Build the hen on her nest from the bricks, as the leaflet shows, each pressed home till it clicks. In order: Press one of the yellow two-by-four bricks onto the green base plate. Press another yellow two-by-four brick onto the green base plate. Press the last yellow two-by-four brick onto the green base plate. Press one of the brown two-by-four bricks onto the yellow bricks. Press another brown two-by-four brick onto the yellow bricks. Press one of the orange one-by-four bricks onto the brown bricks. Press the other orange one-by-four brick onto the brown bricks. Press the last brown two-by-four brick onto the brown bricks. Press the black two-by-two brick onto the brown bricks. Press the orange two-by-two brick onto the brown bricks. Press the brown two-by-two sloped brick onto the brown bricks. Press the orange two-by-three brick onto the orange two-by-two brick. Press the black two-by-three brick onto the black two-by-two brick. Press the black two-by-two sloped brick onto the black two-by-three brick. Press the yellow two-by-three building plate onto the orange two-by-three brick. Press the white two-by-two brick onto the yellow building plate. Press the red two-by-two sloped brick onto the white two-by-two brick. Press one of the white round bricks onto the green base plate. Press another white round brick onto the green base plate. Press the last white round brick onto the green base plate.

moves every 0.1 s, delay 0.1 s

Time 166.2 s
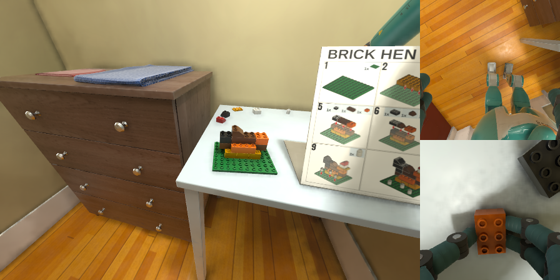C532 R620558368500600500581500558025t500480644i512522646m488522646e602448317 L433467243500600500570500572126t500575645i512426647m488426647e394438187 E454532

R490478499
R473475498500497500500
R455478497500492500500
R443484497500489500500
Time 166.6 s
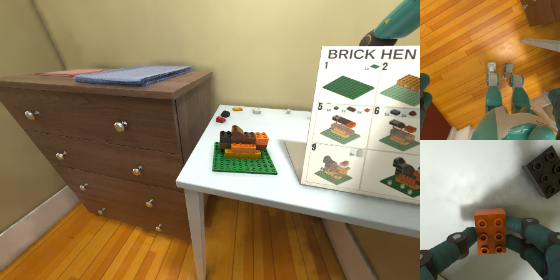C532 R614551368500600500580500560025t500480644i512522646m488522646e607444312 L433467243500600500570500572126t500575645i512426647m488426647e393438187 E454532

R439490496500487500500
R437492496500485500500
R437492496500484500500
R438493495500483500500
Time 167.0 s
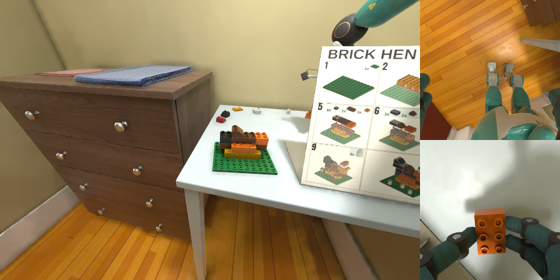C532 R585544366501600501565499576025t500480644i512522646m488522646e607442311 L433467243500600500570500572126t500575645i512426647m488426647e394438187 E454532

R438493495500482500500
R438492493500482500500
R441492488500483500500
R446490477500483500500
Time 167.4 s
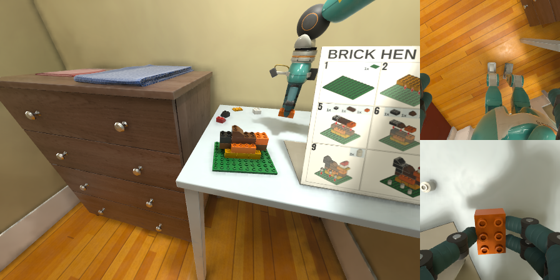C532 R562542364501600501546498589025t500480644i512522646m488522646e602443316 L433467243500600500570500572126t500575645i512426647m488426647e394438187 E454532

R453488465500484500500
R461486455500485501500
R468486449500486501500
R474490449500488500500
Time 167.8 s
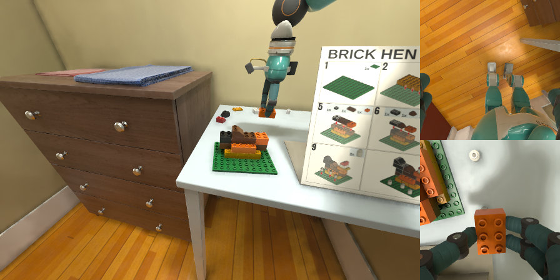C532 R541536350501600502523498597025t500480644i512522646m488522646e599444318 L433467243500600500570500572126t500575645i512426647m488426647e394438187 E454532

R477496453500491500500
R484505468499494500500
R492513483499497500500
R498511493
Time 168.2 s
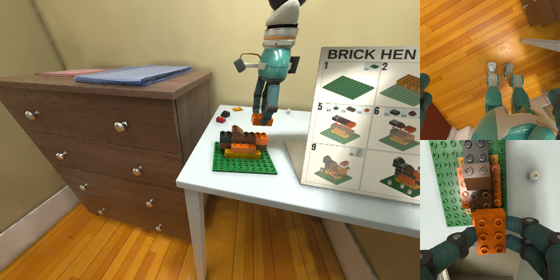C532 R532535331501600503509497600025t500480644i512522646m488522646e597444320 L433467243500600500570500572126t500575645i512426647m488426647e394438187 E454532

R500504498
hold
hold
R500503501
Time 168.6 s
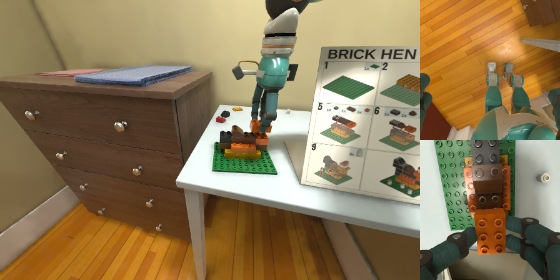C532 R531537329501600503509497600025t500480644i512522646m488522646e596445321 L433467243500600500570500572126t500575645i512426647m488426647e394438187 E454532

R500505501
R500507500501499500500
R500507500
R500506500500500500500
